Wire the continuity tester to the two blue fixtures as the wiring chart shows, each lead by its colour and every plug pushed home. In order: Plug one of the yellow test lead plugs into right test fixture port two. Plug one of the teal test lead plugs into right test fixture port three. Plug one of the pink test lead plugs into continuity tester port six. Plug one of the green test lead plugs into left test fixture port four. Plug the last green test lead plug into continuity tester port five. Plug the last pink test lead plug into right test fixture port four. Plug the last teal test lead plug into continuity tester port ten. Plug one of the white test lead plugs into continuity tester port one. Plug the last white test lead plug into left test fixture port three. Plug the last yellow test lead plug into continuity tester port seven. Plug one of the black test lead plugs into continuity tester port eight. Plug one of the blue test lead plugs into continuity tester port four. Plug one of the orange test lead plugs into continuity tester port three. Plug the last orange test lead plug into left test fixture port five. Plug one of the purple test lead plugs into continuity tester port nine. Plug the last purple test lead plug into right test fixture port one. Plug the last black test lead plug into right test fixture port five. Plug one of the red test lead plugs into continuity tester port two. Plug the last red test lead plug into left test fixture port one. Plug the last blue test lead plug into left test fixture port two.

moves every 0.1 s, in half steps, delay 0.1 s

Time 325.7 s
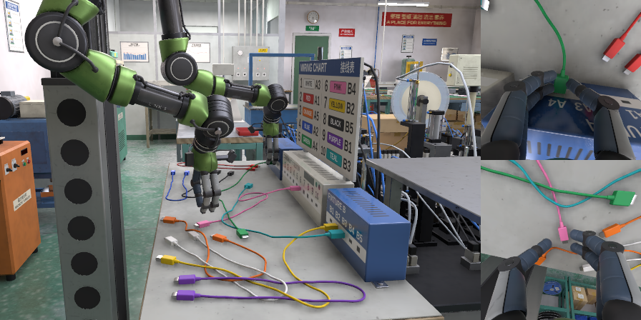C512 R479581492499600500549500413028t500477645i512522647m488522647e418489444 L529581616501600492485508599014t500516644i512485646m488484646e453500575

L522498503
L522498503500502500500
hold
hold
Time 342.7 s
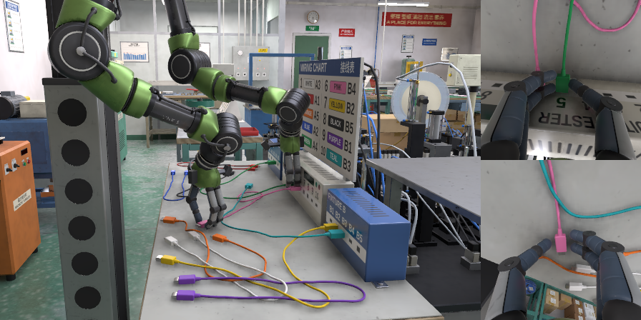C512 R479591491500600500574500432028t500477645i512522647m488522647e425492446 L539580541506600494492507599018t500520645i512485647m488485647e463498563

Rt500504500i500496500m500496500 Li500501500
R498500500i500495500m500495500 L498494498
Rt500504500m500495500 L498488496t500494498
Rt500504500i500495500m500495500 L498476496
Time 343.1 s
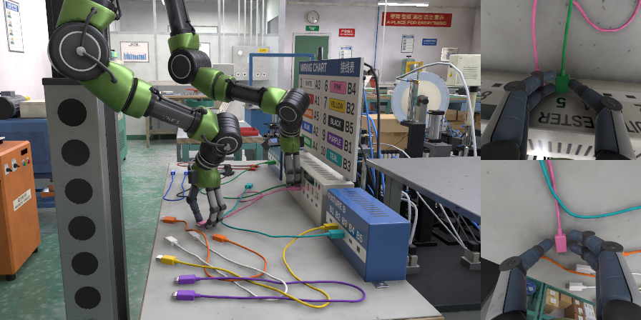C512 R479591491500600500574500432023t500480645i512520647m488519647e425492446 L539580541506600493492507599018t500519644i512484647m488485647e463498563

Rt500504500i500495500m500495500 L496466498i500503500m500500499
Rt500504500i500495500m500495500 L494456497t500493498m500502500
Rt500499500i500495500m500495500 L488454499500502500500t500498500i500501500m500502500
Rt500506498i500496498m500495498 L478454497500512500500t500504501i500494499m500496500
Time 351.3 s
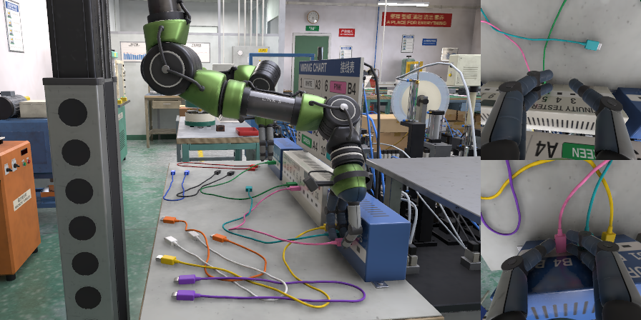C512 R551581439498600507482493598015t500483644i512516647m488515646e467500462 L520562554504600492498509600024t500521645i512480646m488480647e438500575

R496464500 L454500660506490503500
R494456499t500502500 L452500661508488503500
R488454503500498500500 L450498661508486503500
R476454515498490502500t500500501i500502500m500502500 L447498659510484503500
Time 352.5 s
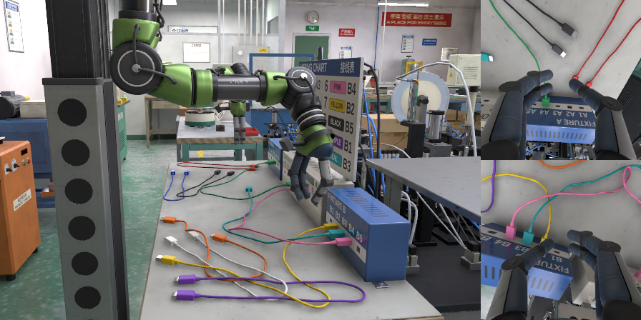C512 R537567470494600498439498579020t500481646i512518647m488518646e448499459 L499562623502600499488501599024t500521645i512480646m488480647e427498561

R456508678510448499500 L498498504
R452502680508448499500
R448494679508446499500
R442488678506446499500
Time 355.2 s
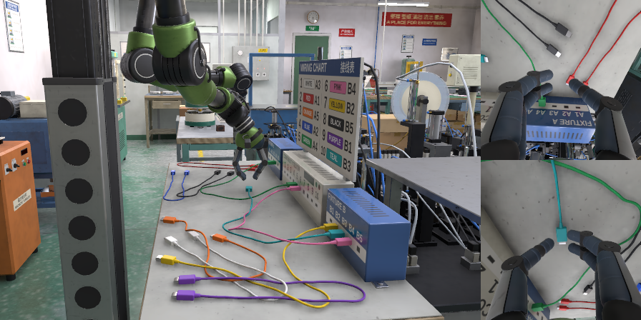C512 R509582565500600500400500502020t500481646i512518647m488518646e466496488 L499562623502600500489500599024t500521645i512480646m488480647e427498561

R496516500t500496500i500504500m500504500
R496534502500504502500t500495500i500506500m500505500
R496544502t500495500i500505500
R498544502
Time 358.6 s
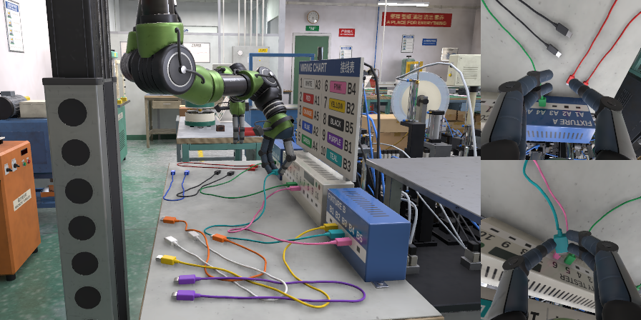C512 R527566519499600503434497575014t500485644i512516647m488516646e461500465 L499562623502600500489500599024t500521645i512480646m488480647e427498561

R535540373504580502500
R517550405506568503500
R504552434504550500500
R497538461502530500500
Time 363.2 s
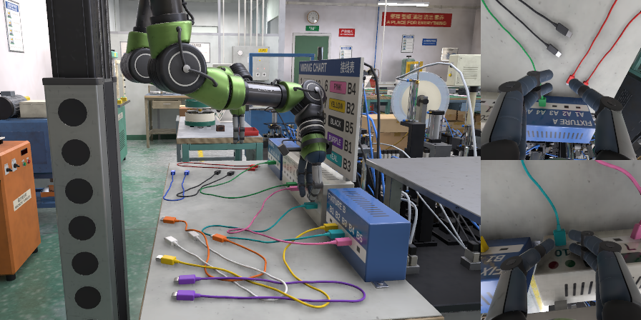C512 R544573494499600508483492598021t500482644i512520647m488520646e466500466 L499562623501600500489500599024t500521645i512480646m488480647e427498561

R464462465496472500500t500498501m500500501
R467470440492472497500t500497501
R465472407492494497500
R459470386492518499500
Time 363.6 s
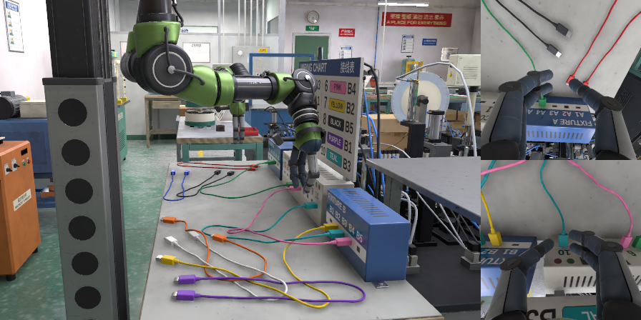C512 R539567488498600505469495595023t500480645i512520646m488520647e457500462 L499562623502600500489500599024t500521645i512480646m488480647e427498561

R464472385492534497500
R470474398492536497500
R482482431494526497500
R488490462
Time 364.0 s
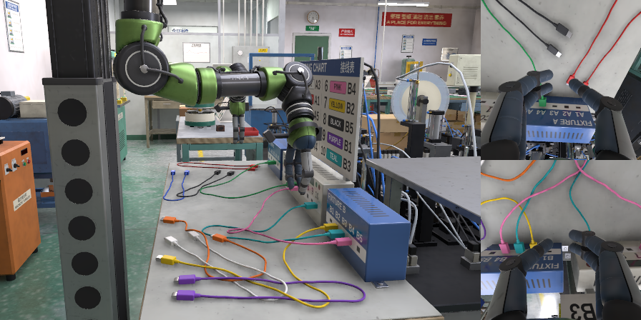C512 R534563472500600502482498598024t500479645i512521646m488520647e450500459 L499562623502600500489500599024t500521645i512480646m488480647e427498561

R496496485
hold
hold
hold
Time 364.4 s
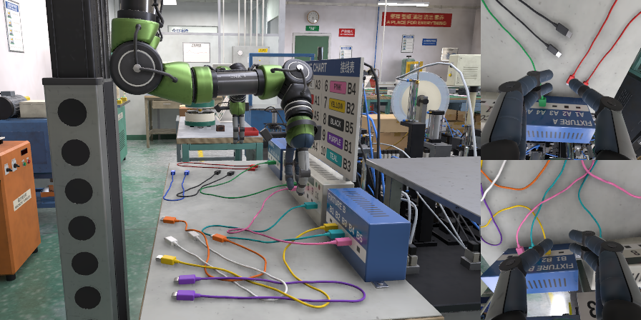C512 R533562467500600500488500599024t500479645i512521646m488520647e448499459 L499562623502600500489500599024t500521645i512480646m488480647e427498561

B497499495
B489498482
B479496464
B470495449
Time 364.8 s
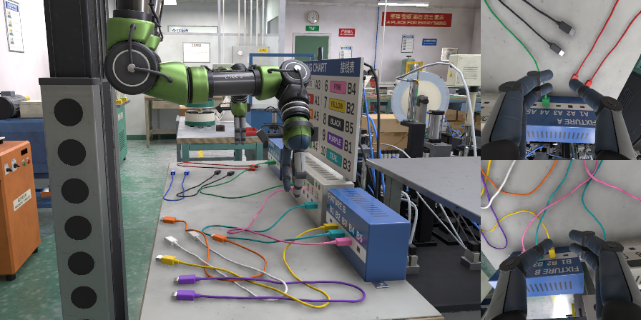C512 R529562463500600500492500600024t500479645i512521646m488520647e445500458 L501563620501600500493500600024t500521645i512480646m488480647e426498560

B466494442
B466494443
B470495450
B479497464
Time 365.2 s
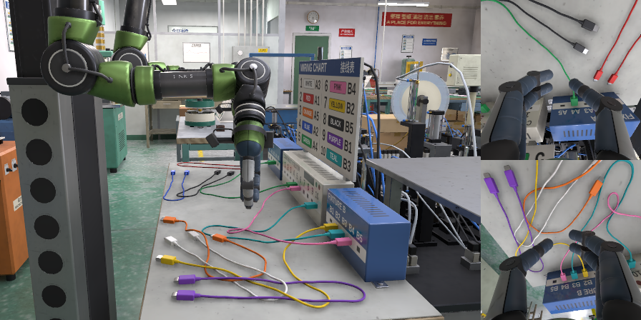C512 R502562442501600500509499600024t500479645i512521646m488520647e421499453 L501562602502600500510500600024t500521645i512480646m488480647e419497557

B490498483
hold
hold
hold
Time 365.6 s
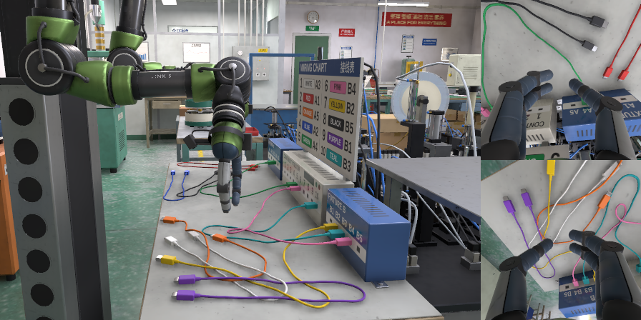C512 R496562439501600500514500599024t500479645i512521646m488520647e412500453 L502562598502600500514500599024t500521645i512480646m488480647e417498556

hold
hold
hold
hold
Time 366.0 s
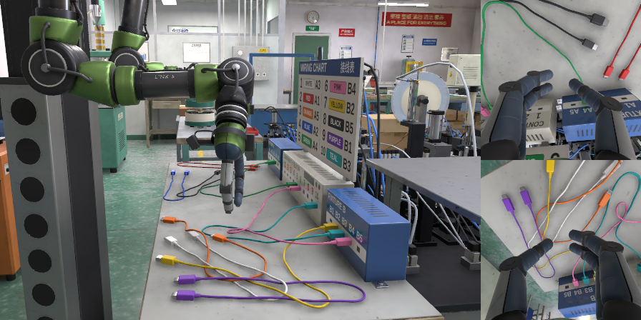C512 R496562439500600500514500599024t500479645i512521646m488520647e412499453 L503562598501600500514500599024t500521645i512480646m488480647e417498556

hold
hold
hold
hold
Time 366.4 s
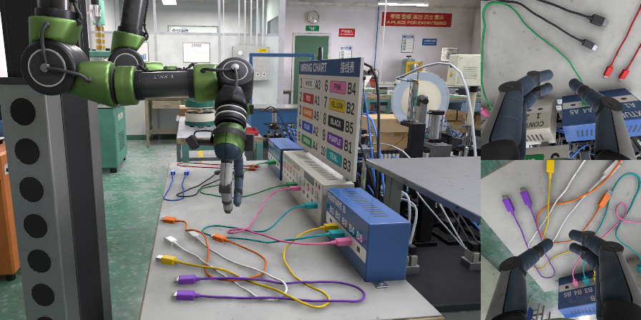C512 R496562439500600500514500599024t500479645i512521646m488520647e412500453 L503562598501600499514500599024t500521645i512480646m488480647e417498556

hold
R494502497501514496500t500498500i500501500m500502499 L496500488500488500500t500502500i500498500m500498500
R491504495503530494500 L495502476498474498500
R486508490507552491500m500502500 L493504461495454495500
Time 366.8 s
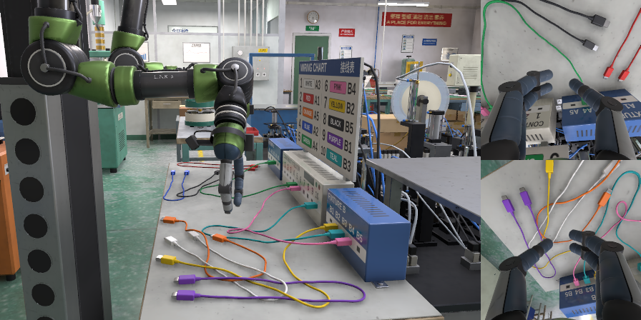C512 R496562438501600501517499599025t500478645i512521646m488521646e412500453 L502562598501600500511500599026t500522645i512479646m488479647e417498556

R482510484509570489500i500501500 L487506447491436491500
R477514481510586486500 L481508434488420487500
R473518479510596486500 L473510421486410486500
R471522478510600486500 L471514405484404484500
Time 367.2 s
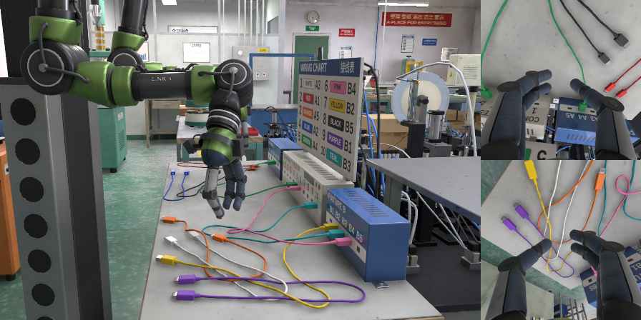C512 R494564436509600503553492585028t500477645i512522646m488522647e412499453 L501563589508600496476506597028t500523645i512478647m488478647e416498558

R471526478510602486500 L471516391482404484500
R472530475510602486500 L475520376480408487500
R474530473510604485500 L478520366478414489500
R476530473508604487500 L477520358477418493500
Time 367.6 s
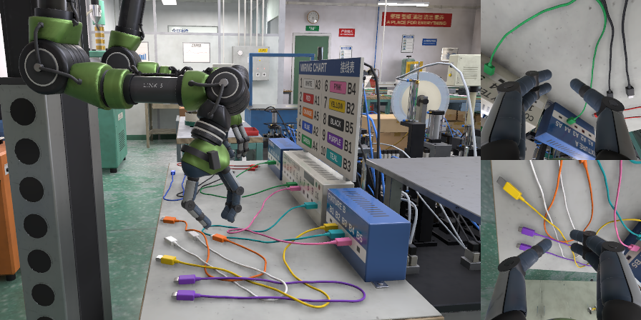C512 R490569433519598502589482543028t500477645i512522646m488523647e411499455 L498566571520598494433518572028t500523645i512478647m488478647e413497562

R474526473509604489500 L474520356477420495500
R474524473509604493500 L472518356478422499500
R472520475511604494500 L470518357478422503500
R473518479512604498500 L470516357479420509500
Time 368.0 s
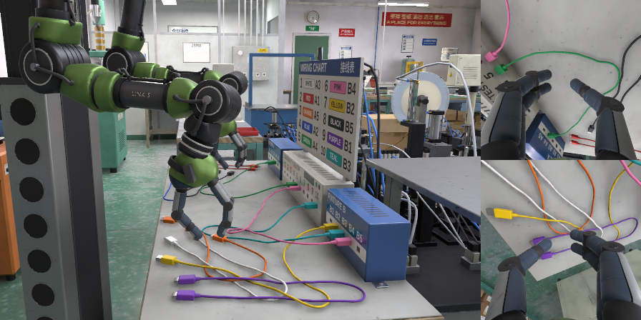C512 R486573428524597494596476487028t500477645i512522646m488523647e410499457 L494569548527596494410527534028t500523645i512478647m488478647e413497569

R473516481514604502500 L470518357479416511500
R477514483517602504500 L471518359482412515500
R480510485517602506500 L471518359484406516500
R484510484519602509500 L471518365484404518500
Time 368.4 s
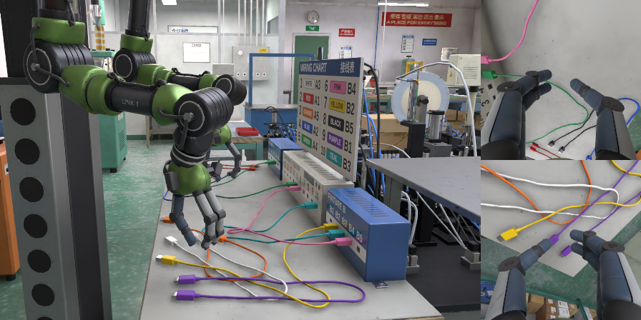C512 R482576425517598489569480430028t500477645i512522646m488522647e411499460 L490573523523597498405523481028t500523645i512478647m488478647e422498573

R485510482520602511500 L475516372486400518500
R487510482520598513500 L480514384486400518500
R487512482520590513500 L486514395486398518500
R488520487518572512500 L491512406486398516500
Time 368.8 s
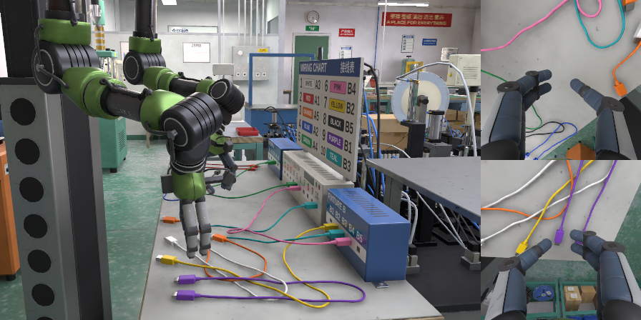C512 R480577422507600493528491405028t500477645i512522646m488522647e414499460 L487575507515599503423514438028t500523645i512478647m488478647e427499571

R491526491514552510500 L495512416486400516500
R494522497509532507500 L494510426486404516500
R496514499 L493514434488412516500
L494520444489428512500
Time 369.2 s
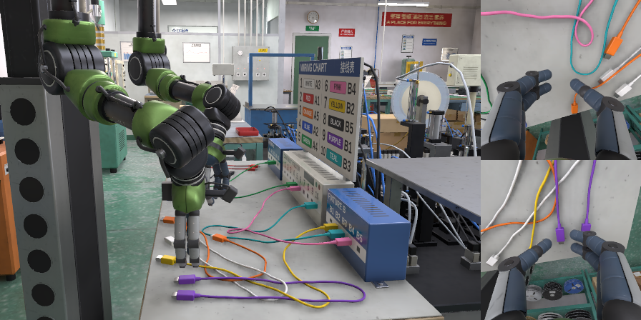C512 R478581421500600500500500400028t500477645i512522646m488522647e417500458 L485578494504600503465504406028t500523645i512478647m488478647e431500570

L494526456493448507500
L496520474496468503500
L496512486
L497504496498494498500
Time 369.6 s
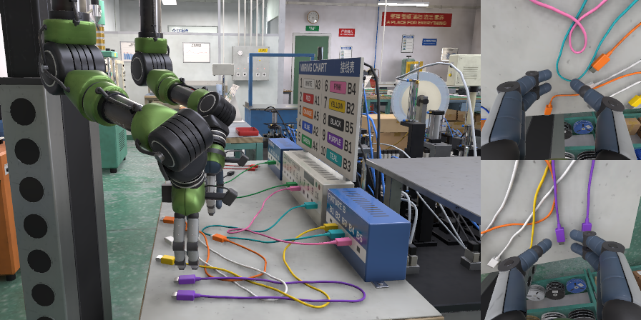C512 R478582421500600500499500400028t500477645i512522646m488522647e417500458 L484581487499600501493501400028t500523645i512478647m488478647e433500568

hold
hold
hold
hold
hold
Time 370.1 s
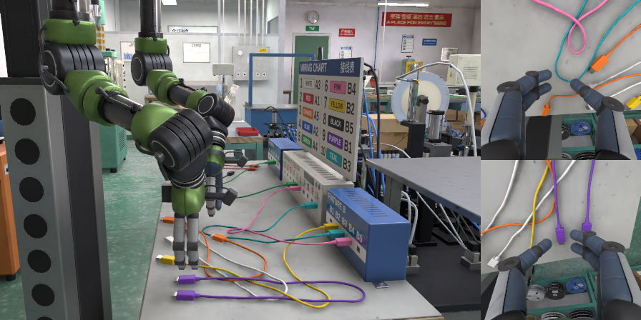C512 R478582421500600500499500400028t500477645i512522646m488522647e417500458 L484581487500600500495500400028t500523645i512478647m488478647e433500568

R498498502
L499500504
R499498504
hold
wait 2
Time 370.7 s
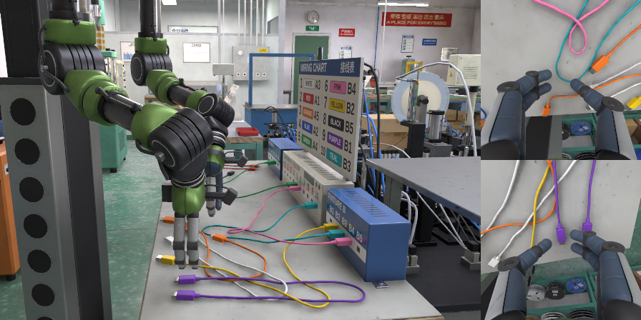C512 R478582421500600500499500400028t500477645i512522646m488522647e417500458 L484582487500600500494500400028t500523645i512478647m488478647e433500568

L501512506
L504526512
L504540512
L503546510
L501542506
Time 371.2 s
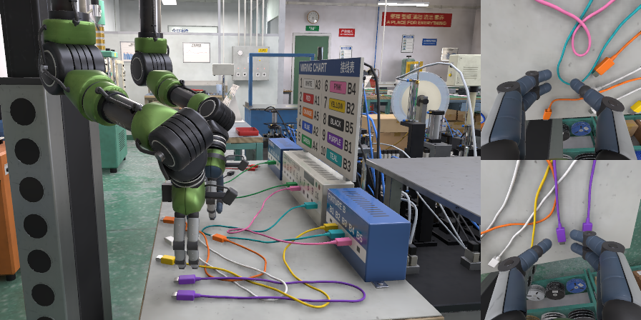C512 R478582421500600500499500400028t500477645i512522646m488522647e417500458 L485585488500600500494500400028t500523645i512478647m488478647e433500568

L501534506
L498520516
L496510531
L496504547500502500500
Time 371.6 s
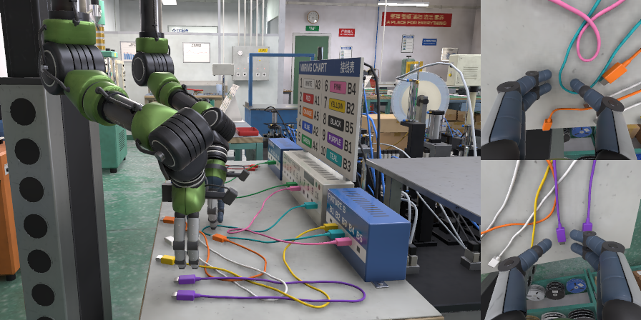C512 R478582421500600500499500400028t500477645i512522646m488522647e417500458 L485591490500600500495500400028t500523645i512478647m488478647e434500567

L500500559500504500500
L503500568500508500500
L508500574500510500500
L510500575500512500500m500499500
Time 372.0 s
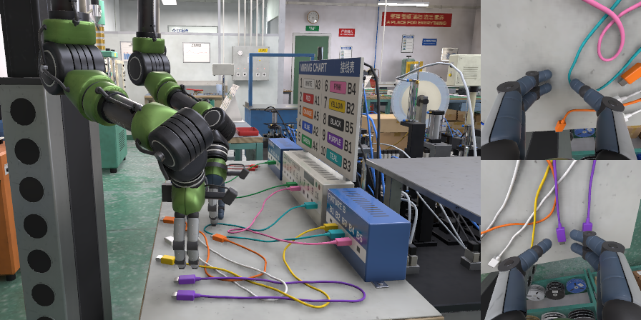C512 R478582421500600500499500400028t500477645i512522646m488522647e417500458 L485591497500600500493500400027t500523645i512478646m488479646e430500570

L512500571500512500500
L510498557500510500500
L507494539502510500500
L502478518502512500500
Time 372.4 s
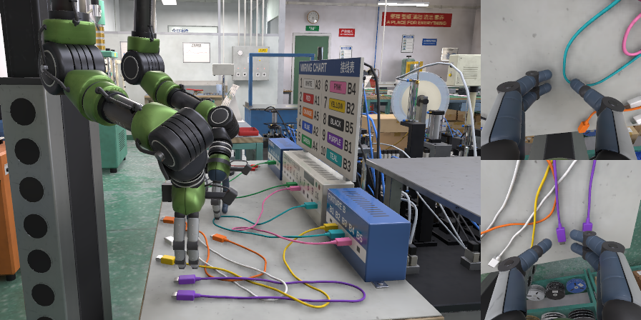C512 R478582421500600500499500400028t500477645i512522646m488522647e417500458 L488591509499600499486499401028t500523645i512478646m488478646e425499571

L500464500502516500500
L497466494500514500500
hold
L498490498500504500500
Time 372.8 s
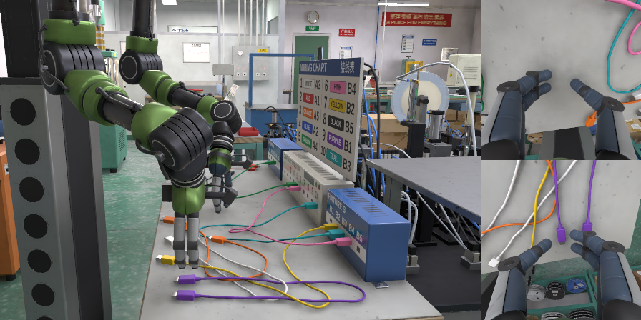C512 R478582421500600500499500400028t500477645i512522646m488522647e417500458 L488587510500600500479500402028t500523645i512478646m488478646e425499571

hold
hold
hold
hold
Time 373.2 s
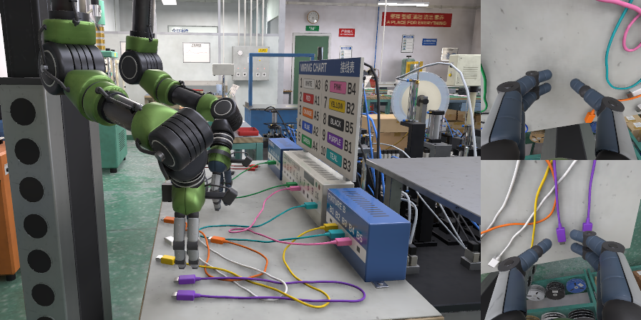C512 R478582421500600500499500400028t500477645i512522646m488522647e417500458 L488586510500600500477500403028t500523645i512478646m488478646e425499571

hold
L498490482500510500500t500499500i500501500m500501500
L499482462500522500500t500495499i500504499m500504499
L497482434500540500500t500499500i500501500m500501500
L496488412500556500500i500499500
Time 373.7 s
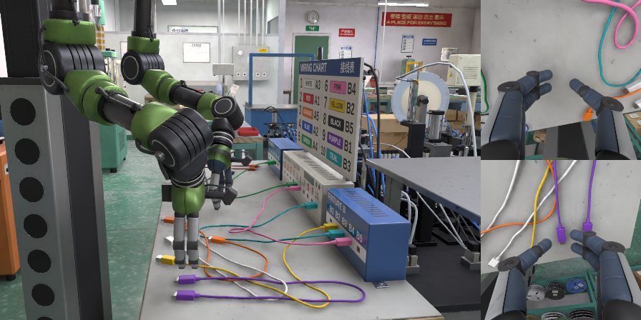C512 R478581421500600500499500400028t500477645i512522646m488522647e417500458 L488584506500600500471500404024t500521645i512480646m488480646e426499571

L492498396500570500500t500502501
L489506387500576500500
L481512388500572500500
L476516394498566502500m500499500
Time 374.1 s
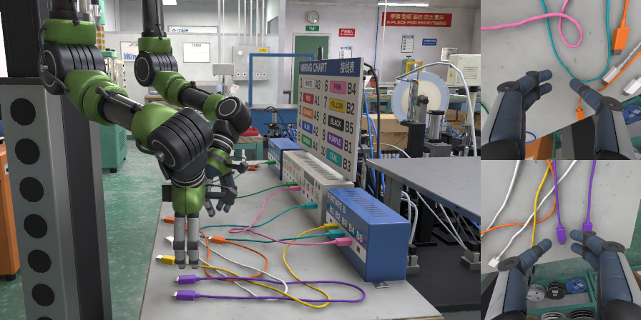C512 R478582421500600500499500400028t500477645i512522646m488522647e417500458 L486585488501600501434501425026t500523646i512478646m488479646e441500559

L477518420498554502500
L483516446498542502500
L479510466
L472506474
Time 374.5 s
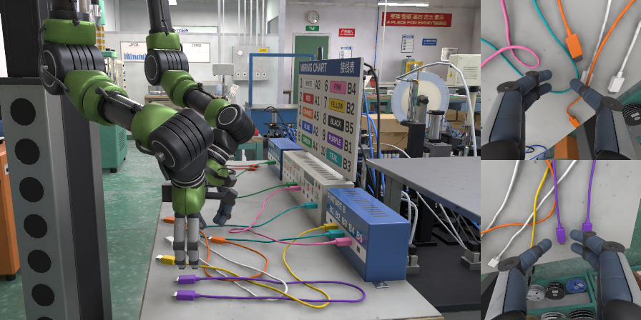C512 R478582421500600500499500400028t500477645i512522646m488522647e417500458 L484587477500600500418500443027t500523646i512478646m488478646e448499551

L465504479
L463502477500502500500
L465502481
L470504484
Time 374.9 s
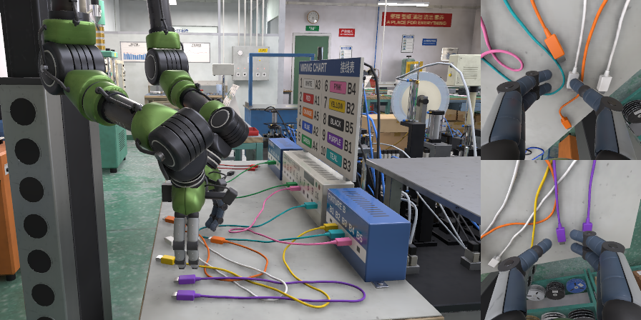C512 R478582421500600500499500400028t500477645i512522646m488522647e417500458 L478588473500600501416500446027t500523646i512478646m488478646e448498548

L474508489
L477510493
L479510495
L481508495
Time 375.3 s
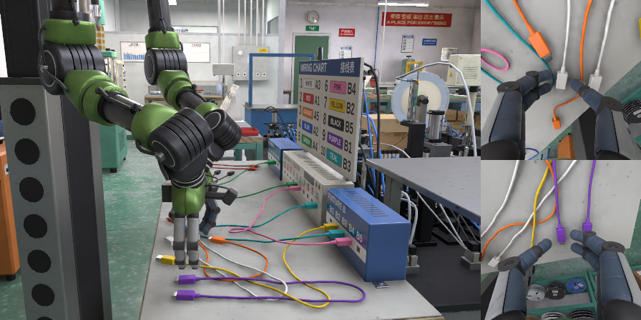C512 R478582421500600500499500400028t500477645i512522646m488522647e417500458 L475590471500600501416500446027t500523646i512478646m488478646e448498547

L483508494
L487508496
hold
L496506501
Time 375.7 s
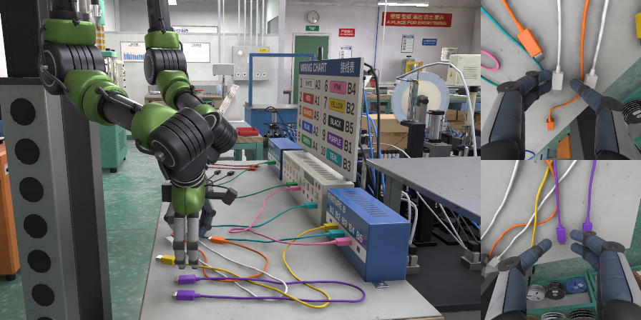C512 R478582421500600500499500400028t500477645i512522646m488522647e417500458 L472591470500600501416500446027t500523646i512478646m488478646e447498547

hold
Lm500502501
L496504503m500502501
hold
Lm500502501
Lm500503501
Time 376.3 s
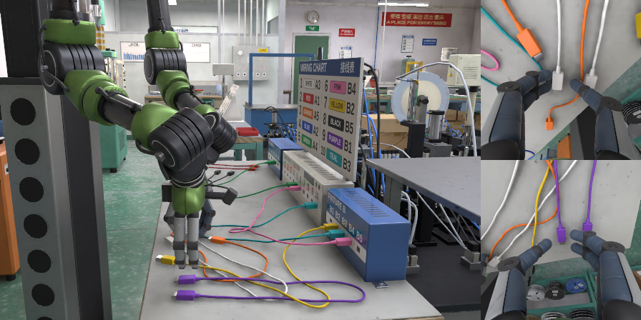C512 R478582421500600500499500400028t500477645i512522646m488522647e417500458 L472591470500600501416501445028t500523646i512478646m488477647e447498547

hold
Lt500495500i500503500m500502500
L498506500496500501500i500504501m500501500
L500504498t500495500
L499504496496498501500t500495500i500505500m500501500
Lt500495500i500506500
